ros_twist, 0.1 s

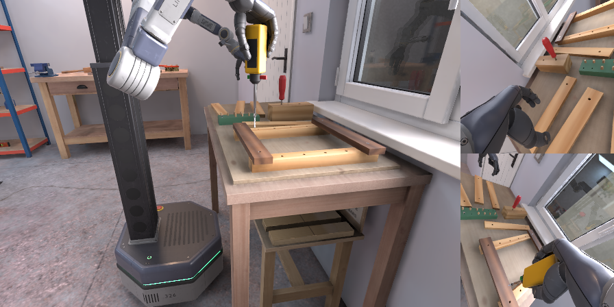R 322 -381 1058, 7 0 -100, 85 53 6, 36, tips 1 15 122, 21 63 124, 4 69 125, -12 73 122, -27 65 109. L 441 275 938, 0 0 -100, -82 57 0, 60, tips 15 -9 125, 23 -84 126, 6 -84 125, -10 -40 66, -22 -39 59. Base. Camera 167 -1022 1065, 13 91 -39, 99 -15 -2

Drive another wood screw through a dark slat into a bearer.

right_twist: {linear: {x: 0.011, y: -0.151, z: -0.023}, angular: {x: 0.00, y: 0.03, z: -0.26}}
right_gripper: {position: 0.020}
right_thumb: {thumb_x: 0.000, thumb_y: 0.000, thumb_z: 0.000}
right_index: {index_x: 0.000, index_y: 0.000, index_z: 0.000}
right_middle: {middle_x: 0.000, middle_y: 0.000, middle_z: 0.000}
right_ring: {ring_x: 0.000, ring_y: 0.000, ring_z: 0.000}
right_little: {little_x: 0.000, little_y: 0.000, little_z: 0.000}
left_twist: {linear: {x: 0.000, y: 0.000, z: 0.000}, angular: {x: 0.00, y: 0.00, z: 0.00}}
left_gripper: {position: 0.061}
left_thumb: {thumb_x: 0.000, thumb_y: 0.000, thumb_z: 0.000}
left_index: {index_x: 0.000, index_y: 0.000, index_z: 0.000}
left_middle: {middle_x: 0.000, middle_y: 0.000, middle_z: 0.000}
left_ring: {ring_x: 0.000, ring_y: 0.000, ring_z: 0.000}
left_little: {little_x: 0.000, little_y: 0.000, little_z: 0.000}
cmd_vel: {linear: {x: 0.000, y: 0.000}, angular: {z: 0.00}}
